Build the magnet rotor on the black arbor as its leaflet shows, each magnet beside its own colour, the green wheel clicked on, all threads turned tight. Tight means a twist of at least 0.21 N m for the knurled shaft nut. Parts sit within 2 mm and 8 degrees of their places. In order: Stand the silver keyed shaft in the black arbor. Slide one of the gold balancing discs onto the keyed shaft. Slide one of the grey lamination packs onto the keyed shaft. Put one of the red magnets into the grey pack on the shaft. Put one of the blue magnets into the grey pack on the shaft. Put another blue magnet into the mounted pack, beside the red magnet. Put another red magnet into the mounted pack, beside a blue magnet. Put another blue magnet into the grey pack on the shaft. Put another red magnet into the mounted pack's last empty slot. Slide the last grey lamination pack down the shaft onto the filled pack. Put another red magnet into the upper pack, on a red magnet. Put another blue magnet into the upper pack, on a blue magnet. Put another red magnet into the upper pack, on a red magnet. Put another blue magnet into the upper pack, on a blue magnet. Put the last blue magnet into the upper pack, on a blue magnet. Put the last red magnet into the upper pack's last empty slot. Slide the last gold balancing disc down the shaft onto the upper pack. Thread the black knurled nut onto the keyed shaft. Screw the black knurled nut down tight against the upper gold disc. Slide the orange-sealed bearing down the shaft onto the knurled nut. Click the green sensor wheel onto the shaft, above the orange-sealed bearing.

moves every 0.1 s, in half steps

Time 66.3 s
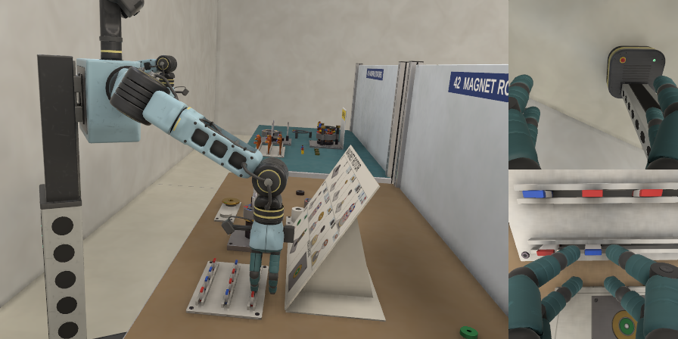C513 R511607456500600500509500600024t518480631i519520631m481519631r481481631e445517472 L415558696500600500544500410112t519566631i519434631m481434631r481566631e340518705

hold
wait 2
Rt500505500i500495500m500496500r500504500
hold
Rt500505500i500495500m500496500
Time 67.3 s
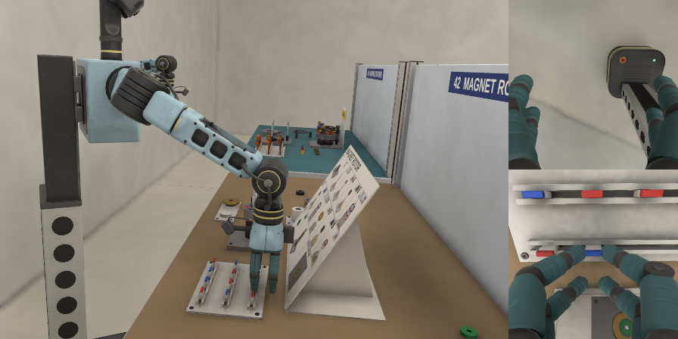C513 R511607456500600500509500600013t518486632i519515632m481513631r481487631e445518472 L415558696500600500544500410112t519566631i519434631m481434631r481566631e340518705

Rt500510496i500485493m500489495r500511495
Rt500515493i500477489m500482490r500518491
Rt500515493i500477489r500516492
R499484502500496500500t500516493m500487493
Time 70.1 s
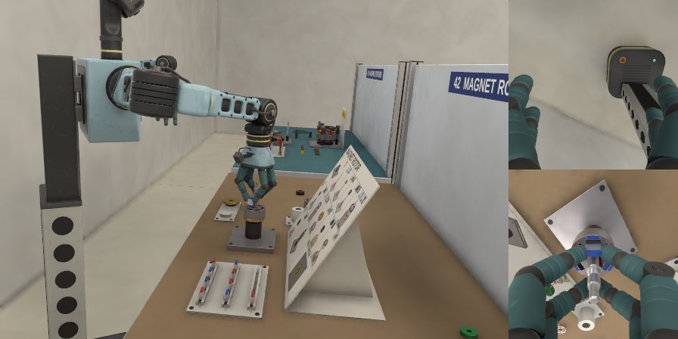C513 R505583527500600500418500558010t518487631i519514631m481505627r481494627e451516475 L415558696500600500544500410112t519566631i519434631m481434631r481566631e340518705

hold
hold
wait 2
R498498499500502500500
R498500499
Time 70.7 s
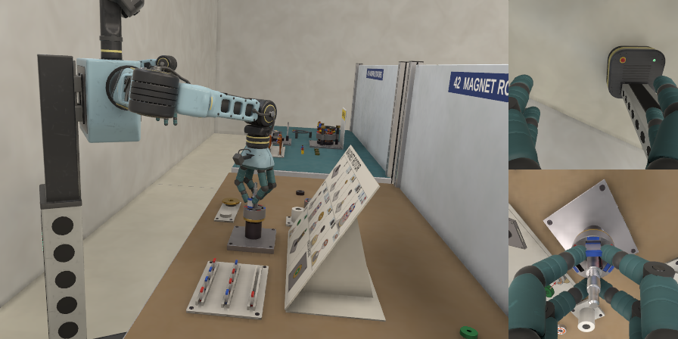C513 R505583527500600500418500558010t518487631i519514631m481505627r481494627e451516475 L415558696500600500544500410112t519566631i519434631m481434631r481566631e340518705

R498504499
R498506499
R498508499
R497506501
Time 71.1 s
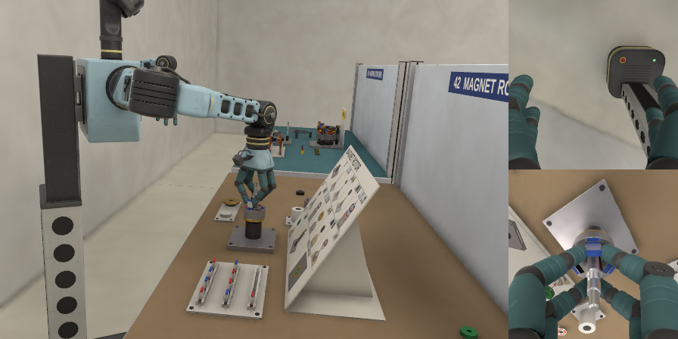C513 R505584527500600500419500558010t518487631i519514631m481505627r481494627e451516475 L415558696500600500544500410112t519566631i519434631m481434631r481566631e340518705

R497506501
R497506501
R498508499
R498508499
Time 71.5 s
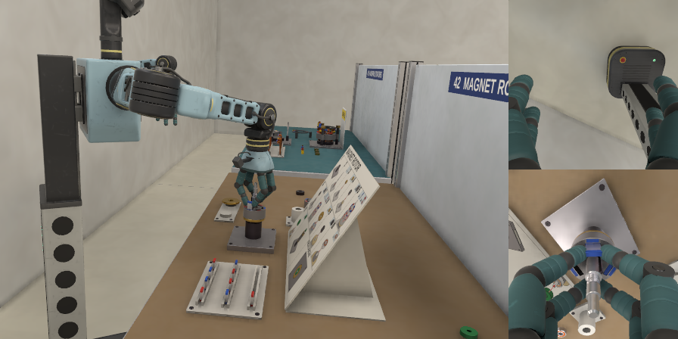C513 R505586527500600500419500558010t518487631i519514631m481505627r481494627e451516475 L415558696500600500544500410112t519566631i519434631m481434631r481566631e340518705

R498508499
hold
hold
hold
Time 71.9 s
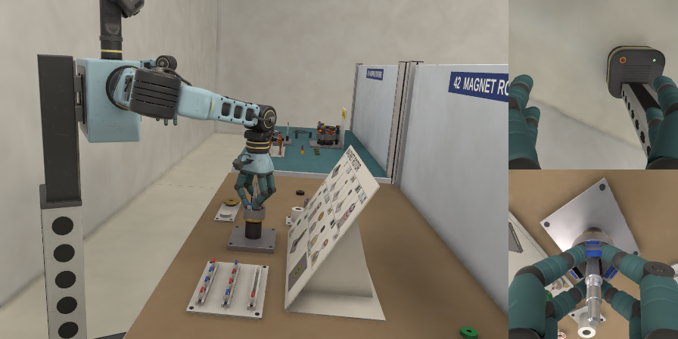C513 R505587527500600500419500558010t518487631i519514631m481505627r481494627e451516475 L415558696500600500544500410112t519566631i519434631m481434631r481566631e340518705

hold
Rt500507497i501487495m500494497r500506497
Rt501500500i500499500m500499500r500499500
Rt500498500i500502500m500502500r500498500
Rt500496500i500504500m500504500r500496500
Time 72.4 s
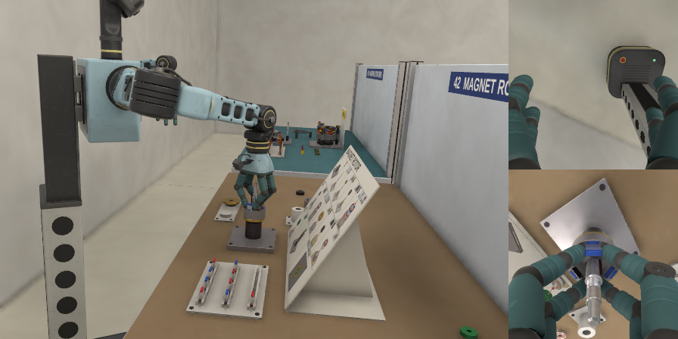C513 R505587527500600500419500558014t519485631i519516632m481507628r481492628e451516475 L415558696500600500544500410112t519566631i519434631m481434631r481566631e340518705

Rt500494500i500505499m500508501r500493501
Ri500505499m500509502r500491502
Ri500503499m500509502r500492502
Ri500501500m500507502r500494502
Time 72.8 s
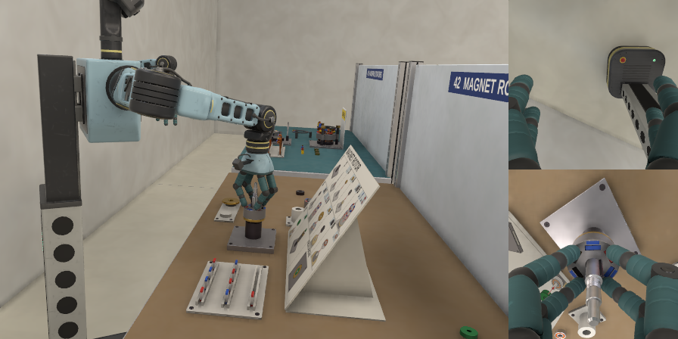C513 R505587527500600500419500558024t519480631i519520631m481516630r481484630e451516475 L415558696500600500544500410112t519566631i519434631m481434631r481566631e340518705

R498484499e497506496
R498456499m500503501r500497501
R498424499
R498400499500502500500
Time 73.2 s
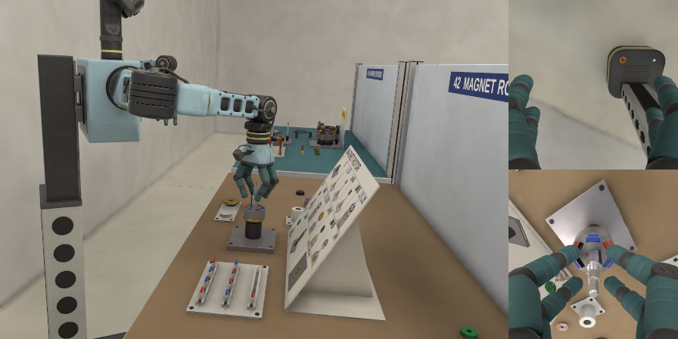C513 R505579527500600500419500558024t519480631i519520631m481519631r481481631e450517474 L415558696500600500544500410112t519566631i519434631m481434631r481566631e340518705

R498400487500510500500
R501418466500522500500
R502452435500534500500
R505488402499540502500
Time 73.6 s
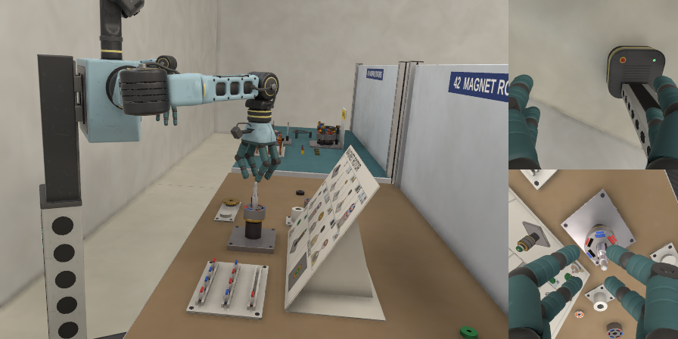C513 R506566521501600500427500569024t519480631i519520631m481520631r481480631e447515473 L415558696500600500543500410112t519566631i519434631m481434631r481566631e340518705

R507516378499542502500
R506534366500542500500e443494487
R506544363500542500500
R505550365500540500500
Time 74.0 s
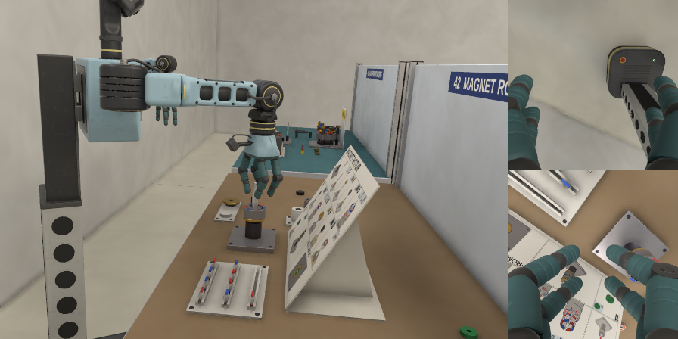C513 R507572499500600501446499584024t519480631i519520631m481520631r481480631e437514471 L415558696500600500544500410112t519566631i519434631m481434631r481566631e340518705

R505554365498540499500
R506554366498542499500
R506554366497542498500
R505554365498542499500
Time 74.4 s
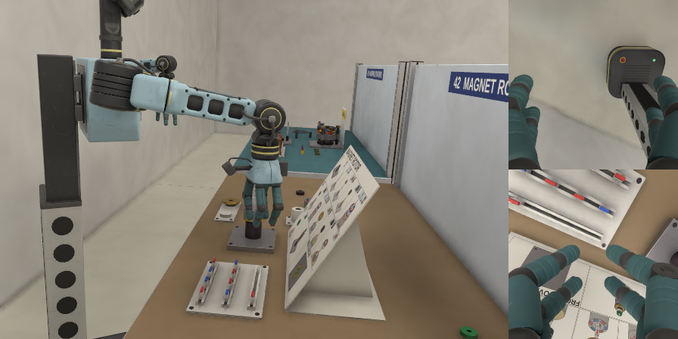C513 R509581476500600501468499595024t519480631i519520631m481520631r481480631e434513470 L415558696500600500544500410112t519566631i519434631m481434631r481566631e340518705

R505554365498542499500
R506554366498542499500
R507558373496542500500
R505566384496540500500
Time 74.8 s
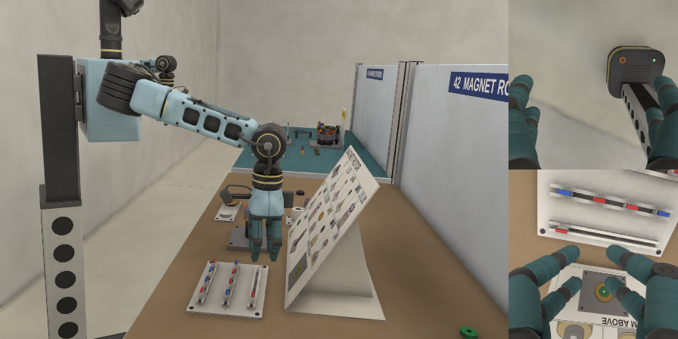C513 R510591454499600502492498600024t519480631i519520631m481520631r481480631e438514471 L415558696500600500544500410112t519566631i519434631m481434631r481566631e340518705

R504570411496536500500
R502568444497530498500
R501554473497520498500
R499532490
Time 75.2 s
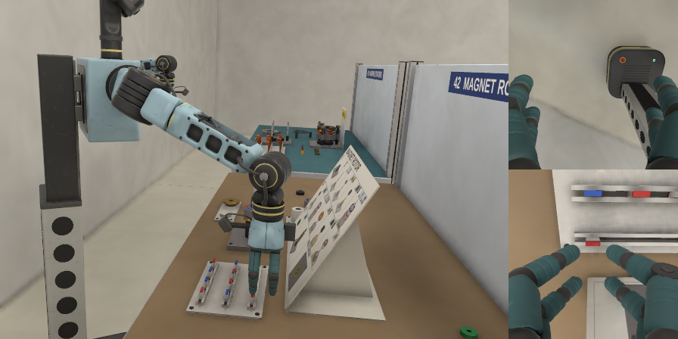C513 R510602445500600501508499600024t519480631i519520631m481520631r481480631e445517472 L415558696500600500544500410112t519566631i519434631m481434631r481566631e340518705

hold
R497502501498502499500
hold
hold
R497502501
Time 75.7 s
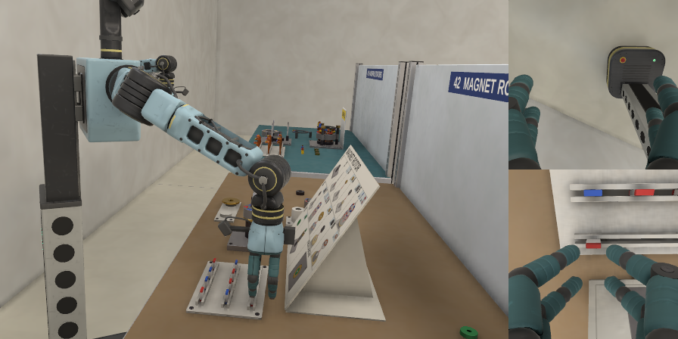C513 R510603445500600500509500600024t519480631i519520631m481520631r481480631e446518473 L415558696500600500544500410112t519566631i519434631m481434631r481566631e340518705

R497506501
R497508501
R497508501
R497514501
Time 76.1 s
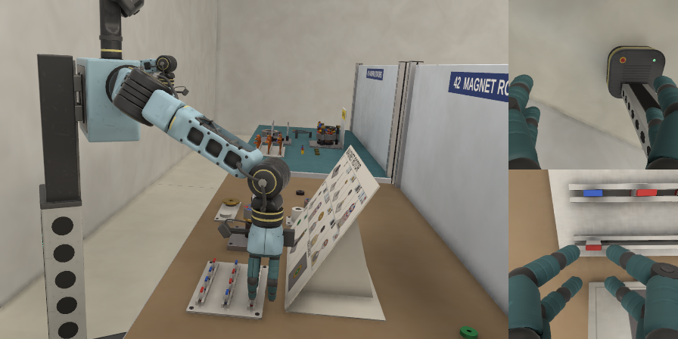C513 R510604445500600500509500600024t519480631i519520631m481520631r481480631e446518473 L415558696500600500544500410112t519566631i519434631m481434631r481566631e340518705

R497518501
R497516501
hold
hold
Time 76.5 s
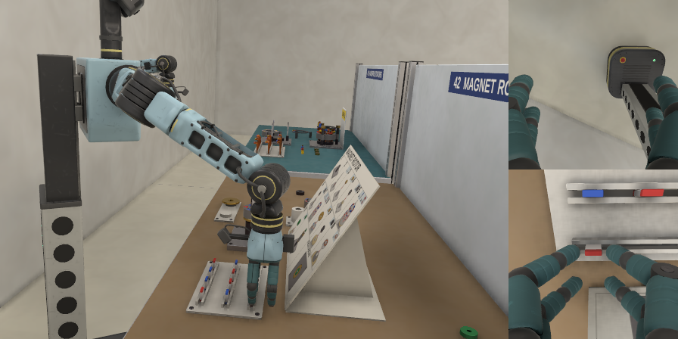C513 R510607445500600500509500600024t519480631i519520631m481520631r481480631e447519473 L415558696500600500544500410112t519566631i519434631m481434631r481566631e340518705

hold
hold
Rt500505500i500495500m500496500r500504500
hold
Rt500505500i500495500m500496500r500504500
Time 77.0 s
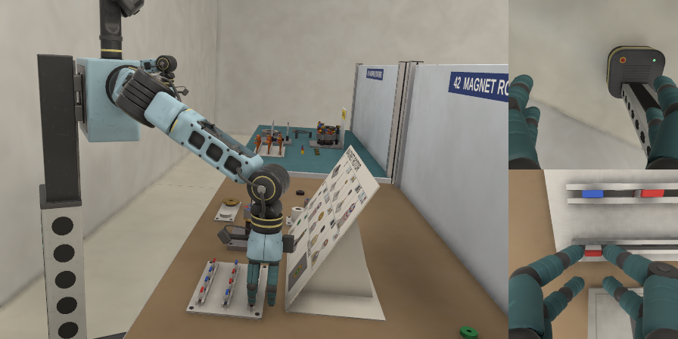C513 R510607445500600500509500600016t519484631i519516631m481517631r481483631e447519473 L415558696500600500544500410112t519566631i519434631m481434631r481566631e340518705

Rt500505500i500495500m500496500r500504500
Rt500505500i500495500m500496500r500504500
Rt500499500i500501500m500496500r500504500
Rt500503499i500494498m500497499r500503499
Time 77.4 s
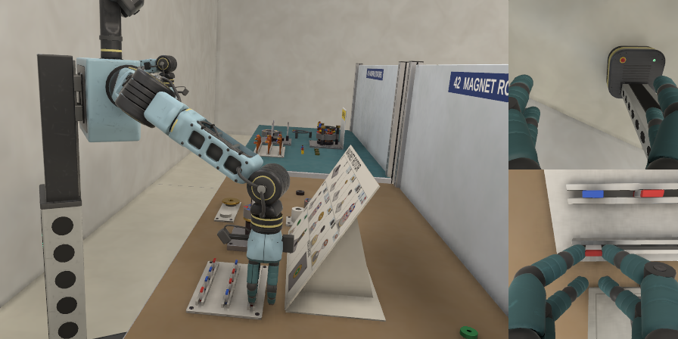C513 R510607445500600500509500600014t519485631i519516632m481513631r481487631e447519473 L415558696500600500544500410112t519566631i519434631m481434631r481566631e340518705

Rt500509496i500485494m500489495r500511495
Rt500515494i500478490m500482491r500518491
Rt500515493i500478489m500483491r500517491
R499486502500498500500t500515493i500477488e490502497
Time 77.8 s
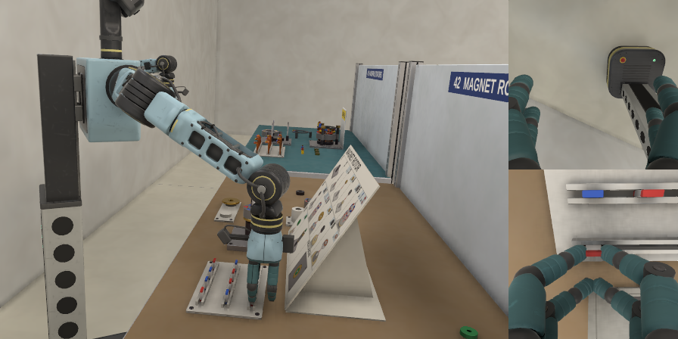C513 R510607445500600500509500600010t519487630i519514631m481506627r481494627e447519473 L415558696500600500544500410112t519566631i519434631m481434631r481566631e340518705

R500462504500494500500i500477489e478498494
R500438521500486500500
R499422547500476500500
R498420577500470500500
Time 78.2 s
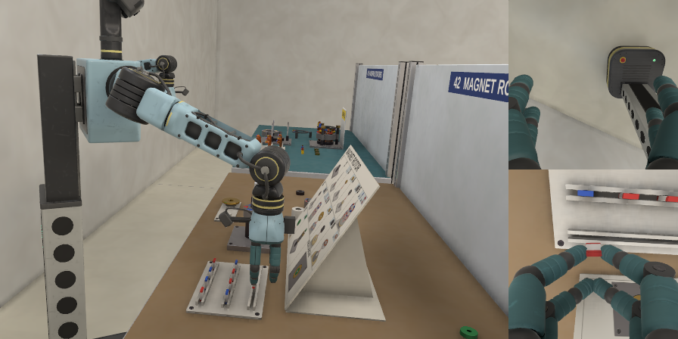C513 R510597449500600500500500600010t519488630i519514631m481506627r481494627e442517472 L415558696500600500544500410112t519566631i519434631m481434631r481566631e340518705

R499426600500466500500
R500432615500464500500
R499436621502462501500
R499438621502462501500
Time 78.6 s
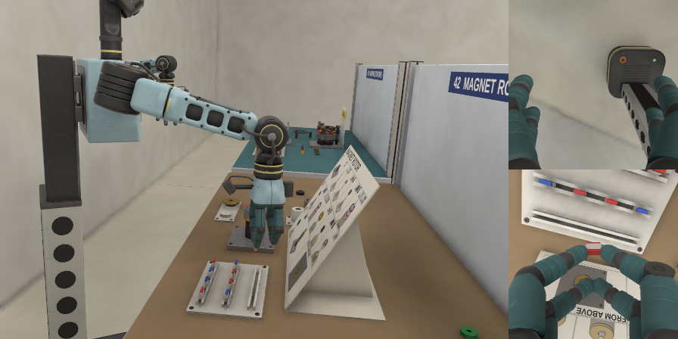C513 R511586468500600499479501598010t519488630i519514631m481506627r481494627e436514470 L415558696500600500544500410112t519566631i519434631m481434631r481566631e340518705

R499438621502464501500
R501438622502464501500
R500440624502464501500
R500440624503462502500e523508504
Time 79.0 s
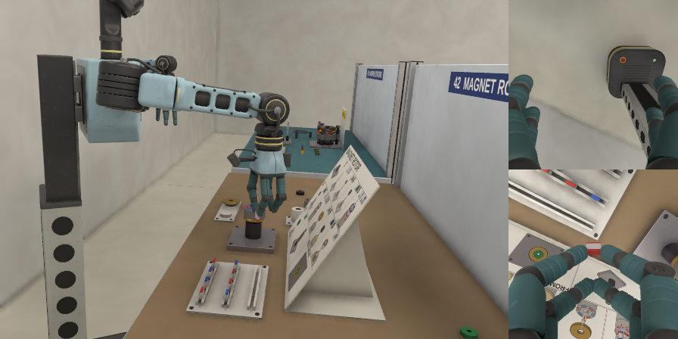C513 R511576488501600499460501592010t519488630i519514631m481506627r481494627e436513471 L415558696500600500544500410112t519566631i519434631m481434631r481566631e340518705

R498440623503462502500e536516506
R498444623502462501500
R499448625502464501500
R499458628502464501500
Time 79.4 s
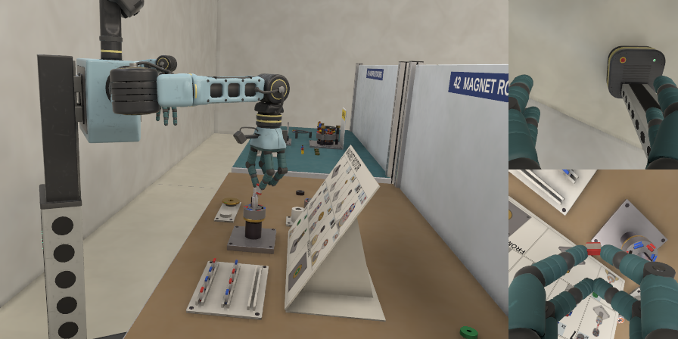C513 R511566509500600499441501581010t519488630i519514631m481506627r481494627e442515472 L415558696500600500544500410112t519566631i519434631m481434631r481566631e340518705

R500466631502464501500
R499478628502462501500
R498494618502462501500
R497516595502466501500
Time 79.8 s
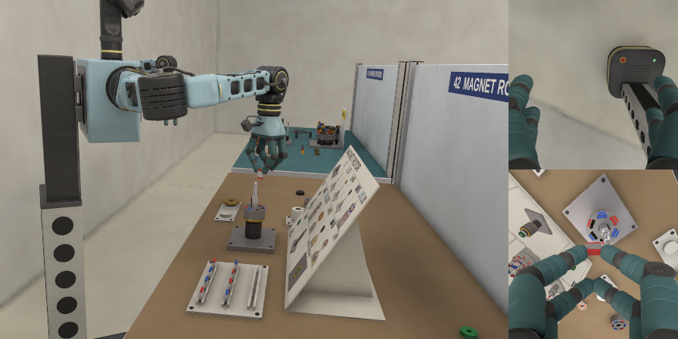C513 R511563530500600500425500566010t519488630i519514631m481506627r481494627e455517476 L415558696500600500544500410112t519566631i519434631m481434631r481566631e340518705

R497544563502472501500
R498562533502480501500
R498568512
R497552501501496498500t500513495i500476488
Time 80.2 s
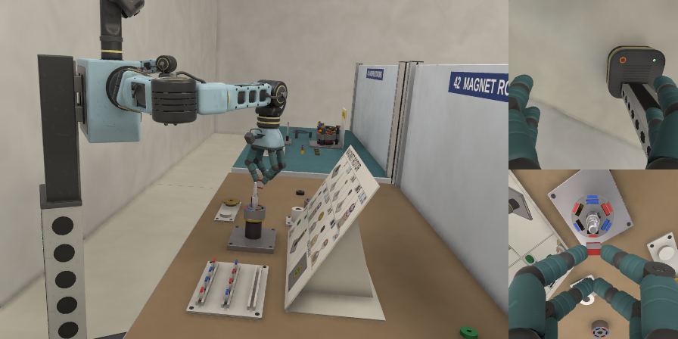C513 R511573536499600500418499558010t519488630i519514631m481506627r481494627e460519479 L415558696500600500543500410112t519566631i519434631m481434631r481566631e340518705

R498530499
R498512499
hold
hold
hold
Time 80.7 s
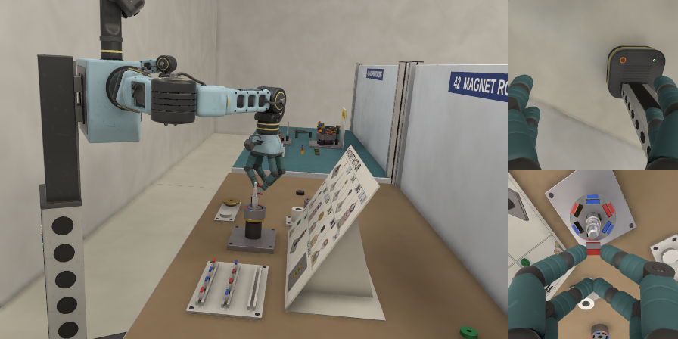C513 R511576536500600500418500558010t519487631i519514631m481506627r481494627e460519479 L415558696500600500544500410112t519566631i519434631m481434631r481566631e340518705

R498500499
R498504499
R498510499
R498512499
R498512499
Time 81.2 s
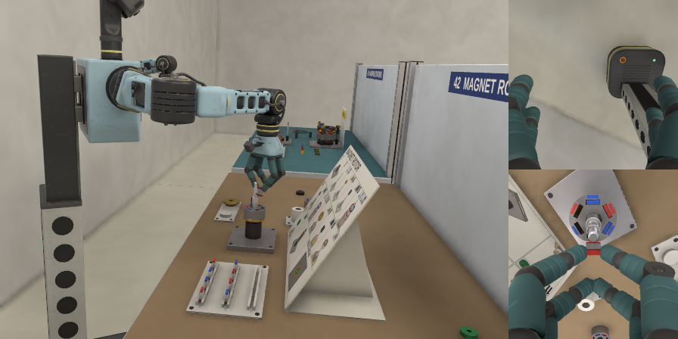C513 R511577536500600500418500558010t519487631i519514631m481506627r481494627e460519479 L415558696500600500544500410112t519566631i519434631m481434631r481566631e340518705

R498512499
R498512499
R498512499
R498512499
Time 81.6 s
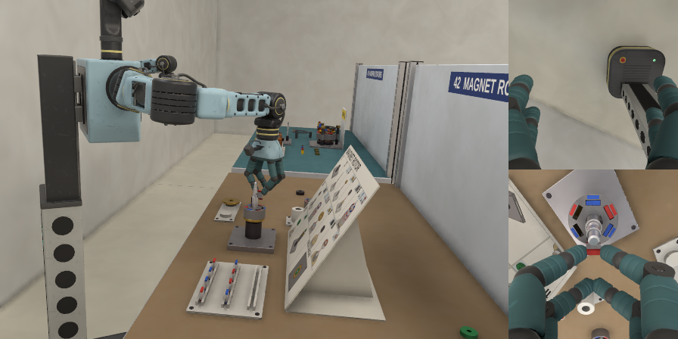C513 R511580536500600500418500558010t519487631i519514631m481506627r481494627e460520479 L415558696500600500544500410112t519566631i519434631m481434631r481566631e340518705

R498512499
R498512499
R497512501
R497512501
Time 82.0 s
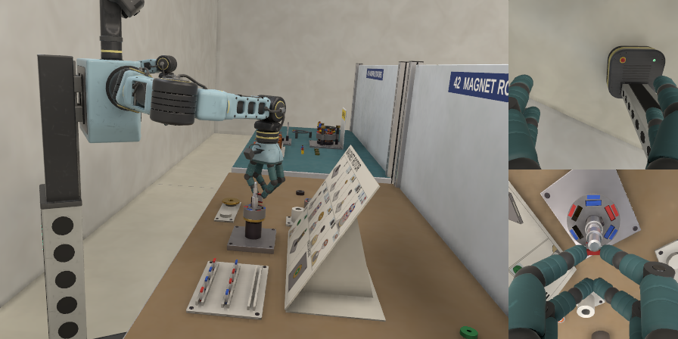C513 R511582536500600500418500558010t519487631i519514631m481506627r481494627e460520479 L415558696500600500544500410112t519566631i519434631m481434631r481566631e340518705

R498510499
R498508499
R498508499
R498508499
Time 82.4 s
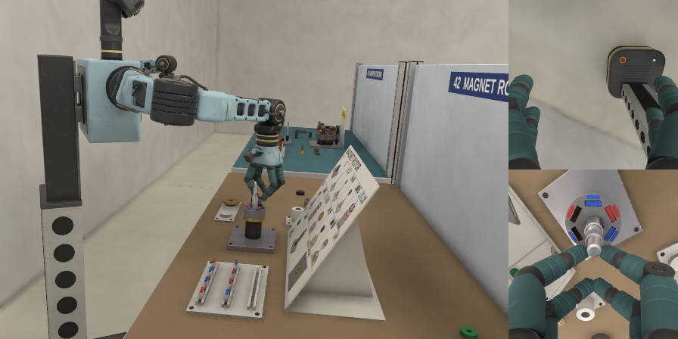C513 R511584536500600500418500558010t519487631i519513631m481506627r481494627e460520479 L415558696500600500544500410112t519566631i519434631m481434631r481566631e340518705

R498508499
R498498499
hold
hold
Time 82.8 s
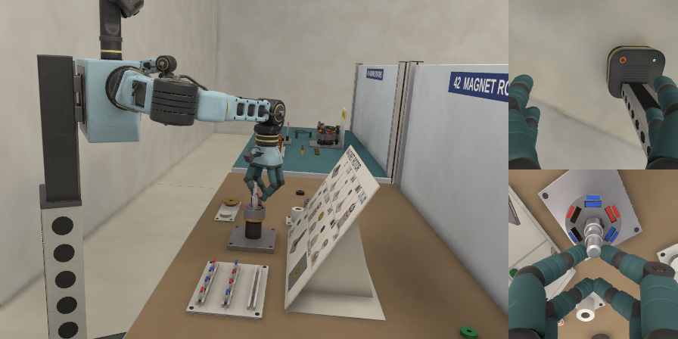C513 R511584536500600500418500558010t519487631i519513631m481506627r481494627e460520479 L415558696500600500544500410112t519566631i519434631m481434631r481566631e340518705

R498500499
hold
hold
R498484499
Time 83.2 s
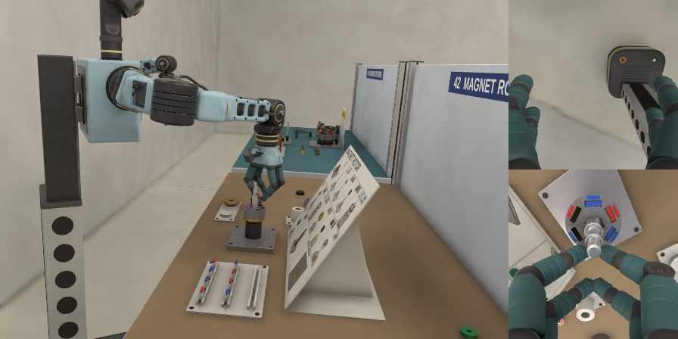C513 R511584536500600500418500558010t519487631i519513631m481506627r481494627e460520479 L415558696500600500544500410112t519566631i519434631m481434631r481566631e340518705

R498468499
R498456499
R497454501
R497466501
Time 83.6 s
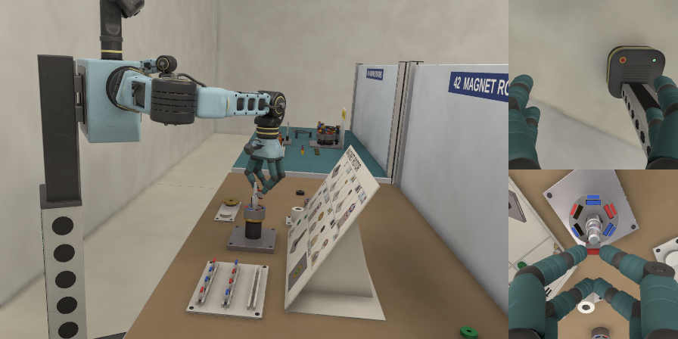C513 R511578536500600500418500558010t519487631i519513631m481506627r481494627e460519479 L415558696500600500544500410112t519566631i519434631m481434631r481566631e340518705

R498482499
hold
hold
hold
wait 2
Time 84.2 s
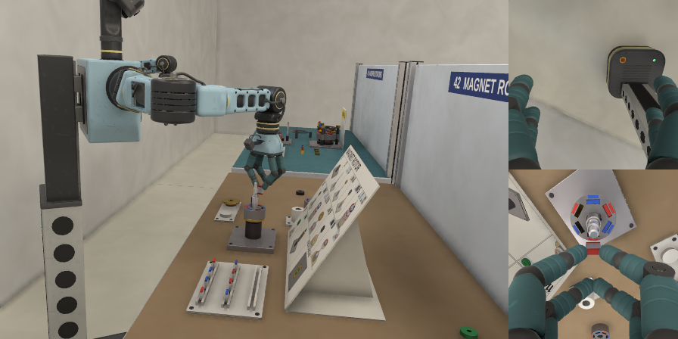C513 R511576536500600500418500558010t519487631i519513631m481506627r481494627e460519479 L415558696500600500544500410112t519566631i519434631m481434631r481566631e340518705

R497506501
R497510501
R498514499
R498514499
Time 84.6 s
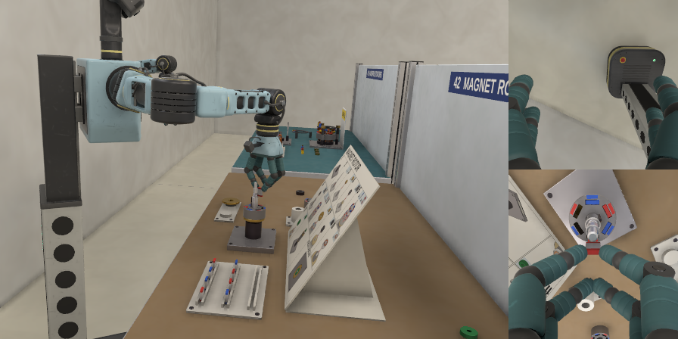C513 R511577536500600500418500558010t519487631i519513631m481506627r481494627e460519479 L415558696500600500544500410112t519566631i519434631m481434631r481566631e340518705

R498512499
R498512499
R498512499
R498514499
